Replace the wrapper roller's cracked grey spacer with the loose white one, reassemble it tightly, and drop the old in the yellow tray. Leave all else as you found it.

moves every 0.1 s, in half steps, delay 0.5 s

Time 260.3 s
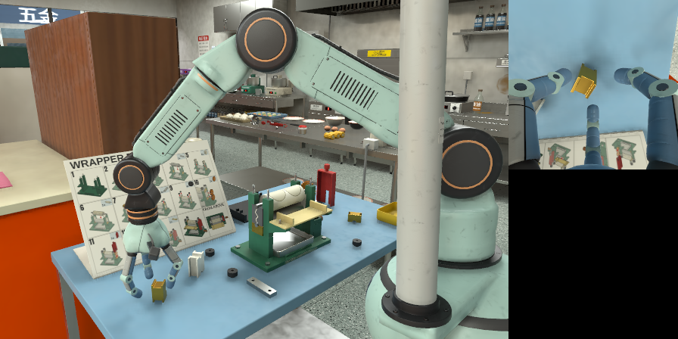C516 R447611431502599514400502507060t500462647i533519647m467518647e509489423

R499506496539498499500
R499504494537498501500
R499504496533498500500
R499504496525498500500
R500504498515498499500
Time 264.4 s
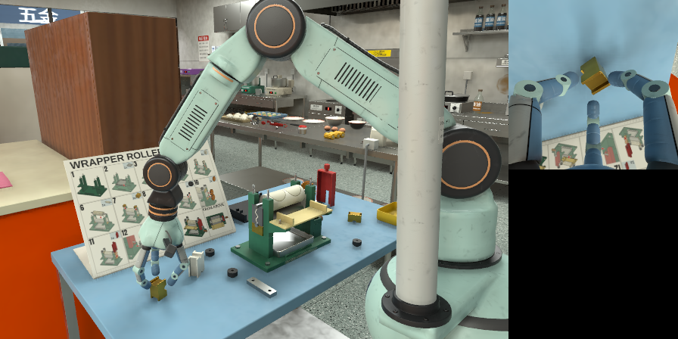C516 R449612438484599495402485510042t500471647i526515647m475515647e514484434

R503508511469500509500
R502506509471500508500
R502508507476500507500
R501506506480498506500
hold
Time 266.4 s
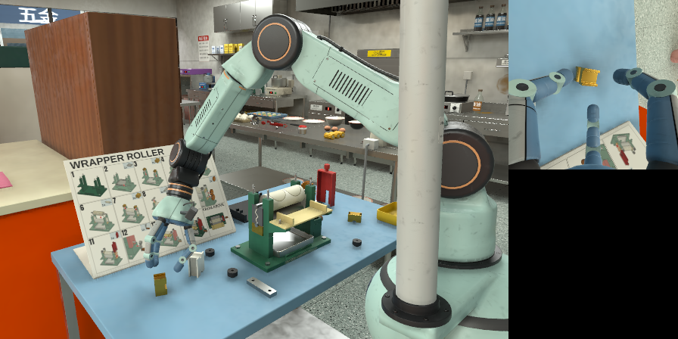C516 R450605442484588455404476488058t500463647i532518647m468519647e517488448

R493498486519440490500
R491498486515440487500
R491500487513440487500
R491502487510440484500
R493502486509440481500
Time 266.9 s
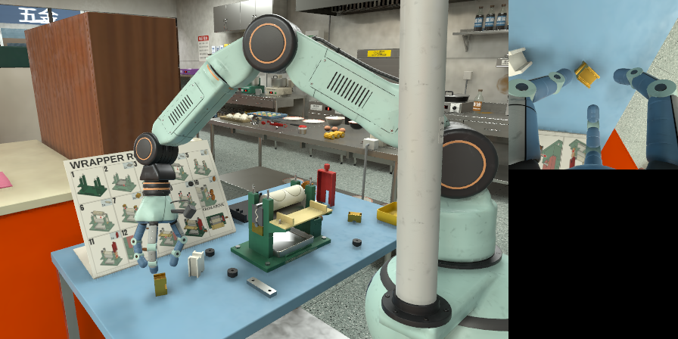C516 R448604439506596474426487434058t500463647i532519647m467519647e511491439

R493502486505442479500
R491504486504442476500
R491508486500444473500
R493512486498446473500
R498518491498454475500
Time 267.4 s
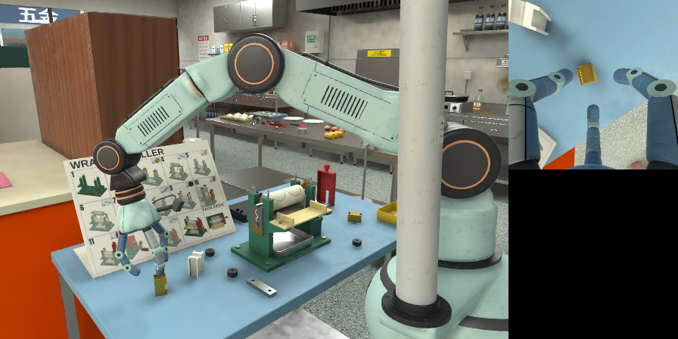C516 R446604436530595497478503402058t500463647i532519647m467519647e504501430

R503520497496468481500
R504514499498484489500
hold
R502502500500500500500
hold
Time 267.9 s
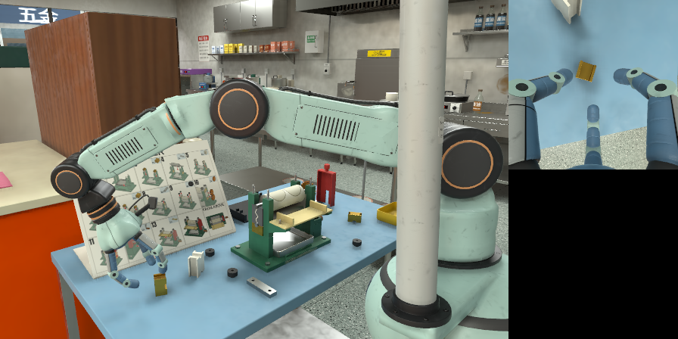C516 R445606434548587514524502403058t500463647i532519647m467519647e497521421

hold
R503508503500498500500
R509514504498498501500
R511518505
R509518504
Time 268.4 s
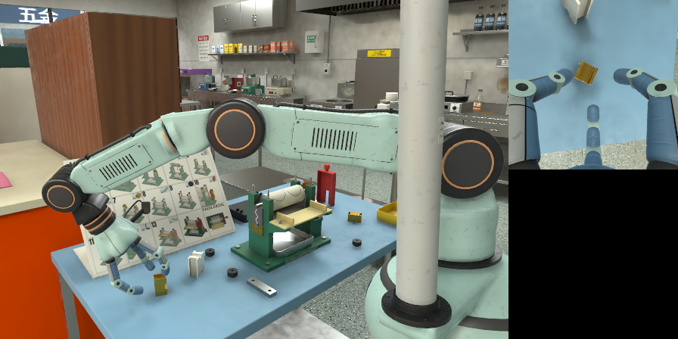C516 R446607434550585517531500405058t500463647i532519647m467519647e496525420

R509518504
R507514504
R506508501
hold
hold
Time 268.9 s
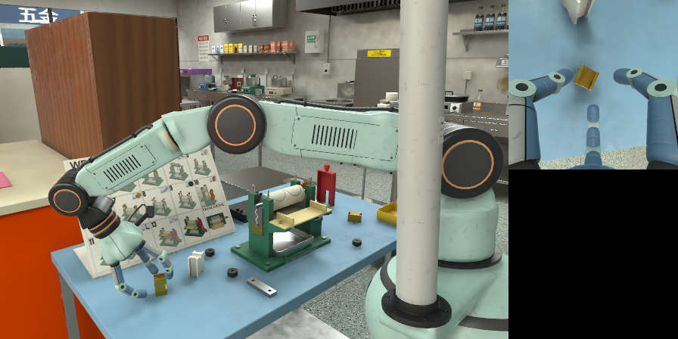C516 R448611434550585516532499405058t500463647i532519647m467519647e496523421

Rt500506500i495497500m504497500
hold
Rt500506500i495497500m504497500
Ri494497500m505498500
Rt500500499i495497500m505498500
Ri494497500m505498500
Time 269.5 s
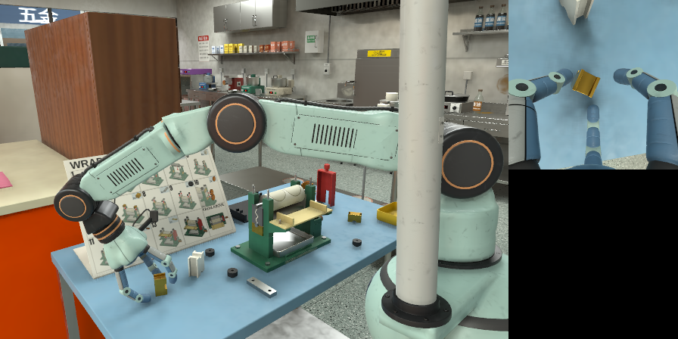C516 R449613435550585516532500405058t500463647i532519647m467519647e496523422

Rt500499500i494497500m504497500
Ri494497499m504497500
Ri494496499m504497500
Ri495496500m505498500
Ri496497500m505498500
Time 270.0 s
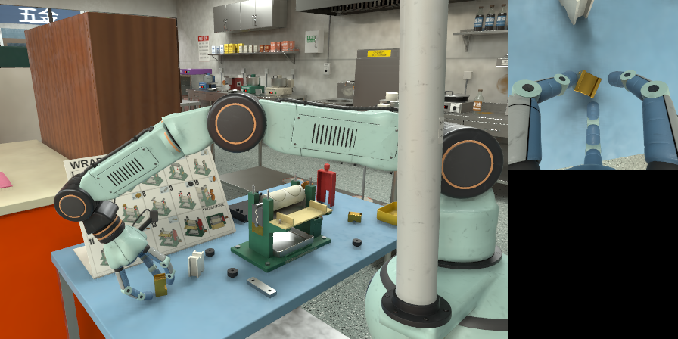C516 R449613435550585516532500405043t500469647i524514647m474515647e496523422

Ri496497500m505498500
Ri495497500m504497500
Ri499500500m504497500
Rm505497500
Rm505497500
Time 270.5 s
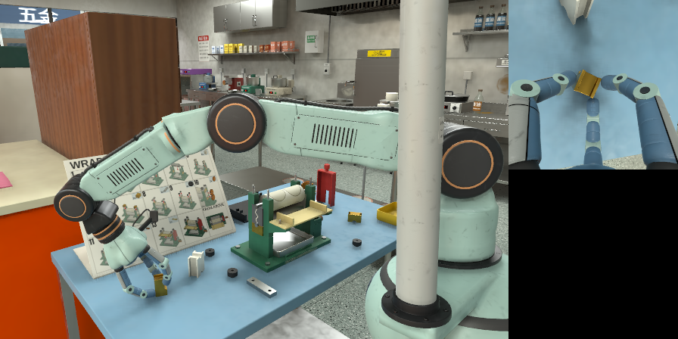C516 R449613435550585516532500405032t500468647i515509647m481511647e496523422

Rm503498500
Rt500507498i491494496m507496496
Rt500514496i484490491m514492491
Rt500518493i479488486m519489486
Ri486489489m513490490
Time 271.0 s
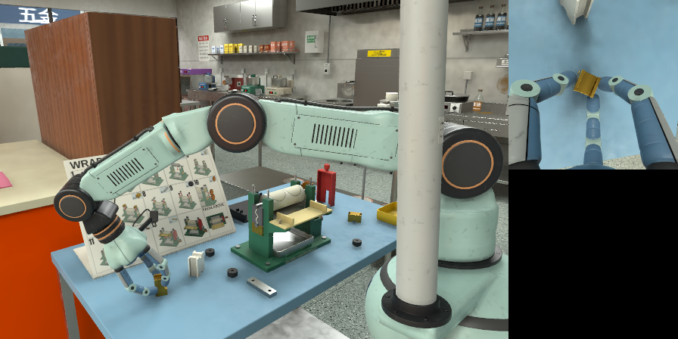C516 R449613435550585516532500405026t500468647i513508647m487508647e496523421

Rt500518493i485489490m511490492
Rt500518493
hold
hold
R500494500
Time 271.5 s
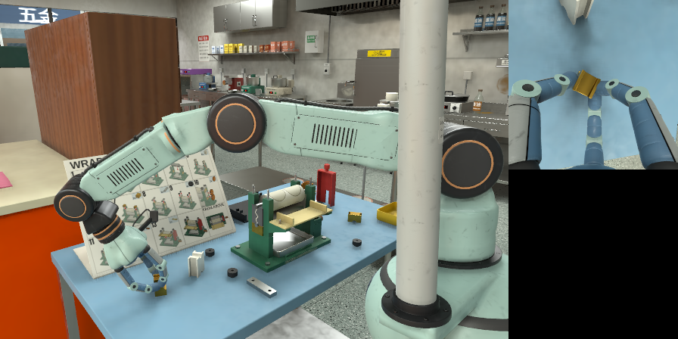C516 R449613435550585516532500405015t500470646i506506644m494506643e496523422

R500488500
R500484500
R500486500m511489492
R498490500
hold
